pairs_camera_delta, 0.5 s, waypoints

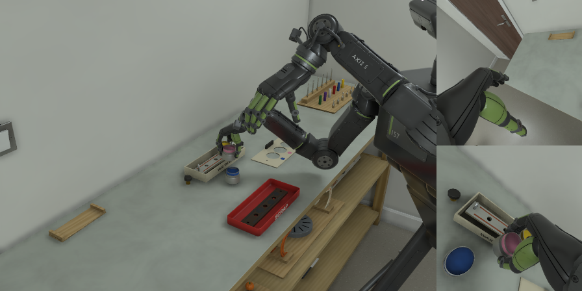R 41 25 1717, 0 88 47, -82 -27 50, 45, tips 15 16 124, 24 76 125, 6 76 125, -10 42 56, -22 42 51. L 124 -54 1051, 0 89 46, 95 -15 29, 96, tips 15 12 123, 21 -106 124, 4 -106 125, -13 -107 122, -28 -104 102. Base. Camera 885, 0 -89 -46

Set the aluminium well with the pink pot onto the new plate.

R: position x=-49 y=-12 z=+34 rotation rx=+0.1 ry=-0.1 rz=+0.3 grip=-15 thumb thumb_x=+1 thumb_y=+18 thumb_z=-3 index index_x=-1 index_y=-9 index_z=-1 middle middle_x=+0 middle_y=-9 middle_z=-2 ring ring_x=+0 ring_y=+0 ring_z=+0 little little_x=+1 little_y=-1 little_z=+0 | L: position x=+0 y=+0 z=+0 | base forward=+0 left=+0 turn_left=+0.0
